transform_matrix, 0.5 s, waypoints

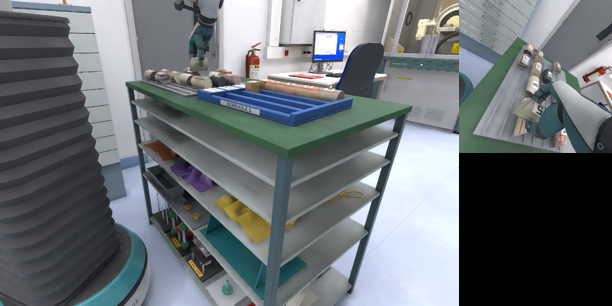R 406 -405 992, -3 0 -100, 68 73 -2, 42, tips 15 19 124, 24 76 125, 6 76 125, -10 42 56, -22 42 51. Base. Camera -472 -853 1060, 86 31 -41, 34 -94 1
matrix: -0.731 0.682 -0.027 0.406 0.682 0.731 0.000 -0.405 0.019 -0.019 -1.000 0.992; gripper: 0.042; thumb: 0.015 0.019 0.124; index: 0.024 0.076 0.125; middle: 0.006 0.076 0.125; ring: -0.010 0.042 0.056; little: -0.022 0.042 0.051
base: 0.000 0.000 0.000

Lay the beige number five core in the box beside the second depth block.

matrix: -0.996 0.081 -0.025 0.329 0.080 0.997 0.003 -0.455 0.025 0.001 -1.000 0.992; gripper: 0.027; thumb: 0.018 0.053 0.113; index: 0.022 0.057 0.121; middle: 0.006 0.060 0.120; ring: -0.010 0.041 0.058
